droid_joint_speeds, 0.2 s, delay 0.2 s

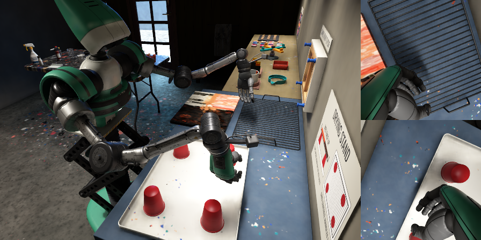R joints 66 27 -25 69 53 -99 119, 662 -209 965, 30 78 -55, 0 -58 -81, 25, tips 15 27 124, 21 67 125, 4 67 125, -12 68 122, -28 69 109. L joints 65 25 -9 62 41 -105 104, 662 287 965, 29 -77 -56, 0 -59 81, 25, tips 15 -27 125, 21 -67 125, 4 -67 125, -12 -68 122, -27 -70 109. Torso joints 230. Base. Camera 695 -775 1480, -31 80 -52, 94 33 -5

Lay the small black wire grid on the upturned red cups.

[0.00, 0.00, 0.00, -0.01, 0.00, 0.00, -0.01, 0.74, 0.000, 0.000, 0.000, 0.000, 0.000, 0.000, 0.000, 0.000, 0.000, 0.000, 0.000, 0.000, 0.000, 0.000, 0.000, 0.00, 0.00, 0.00, 0.00, 0.00, 0.00, 0.00, 0.74, 0.000, 0.000, 0.000, 0.000, 0.000, 0.000, 0.000, 0.000, 0.000, 0.000, 0.000, 0.000, 0.000, 0.000, 0.000, 0.000, 0.077, 0.301, -0.05]
